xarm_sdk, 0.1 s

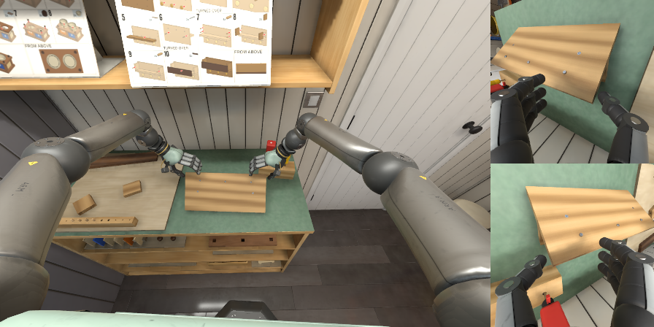R 662 -47 1012, -1 50 -87, -1 87 50, 83, tips 0 -51 145, 23 50 147, 0 49 147, -23 50 147. L 658 280 1013, 0 -51 -86, 0 86 -51, 83, tips 0 51 145, 23 -50 147, 0 -50 147, -23 -49 147. Base. Head 2 47. Camera 138 5 1642, 68 3 -73, 4 -100 0
right.set_servo_cartesian([661.7, -47.3, 1012.0, 150.3, -0.1, -179.4])
right.set_gripper_position(558)
right.move_thumb(0.0, -51.0, 144.7)
right.move_index(23.0, 49.7, 146.6)
right.move_middle(0.0, 49.4, 146.7)
right.move_ring(-23.0, 49.8, 146.5)
left.set_servo_cartesian([658.5, 280.1, 1013.1, -149.5, 0.0, -179.9])
left.set_gripper_position(559)
left.move_thumb(0.0, 51.2, 145.0)
left.move_index(23.0, -49.8, 146.7)
left.move_middle(0.0, -49.5, 146.5)
left.move_ring(-23.0, -49.5, 146.8)
base.move(0.0, 0.0, 0.0)
head.move(2.3, 47.0)

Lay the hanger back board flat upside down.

right.set_servo_cartesian([661.7, -38.7, 1010.8, 150.3, 0.0, -179.4])
right.set_gripper_position(562)
right.move_thumb(0.0, -51.5, 144.7)
right.move_index(23.0, 50.0, 146.6)
right.move_middle(0.0, 49.7, 146.7)
right.move_ring(-23.0, 50.1, 146.5)
left.set_servo_cartesian([658.7, 272.1, 1010.7, -149.6, 0.1, -179.9])
left.set_gripper_position(567)
left.move_thumb(0.0, 51.2, 144.9)
left.move_index(23.0, -49.4, 146.6)
left.move_middle(0.0, -49.5, 146.4)
left.move_ring(-23.0, -49.5, 146.7)
head.move(2.2, 47.0)
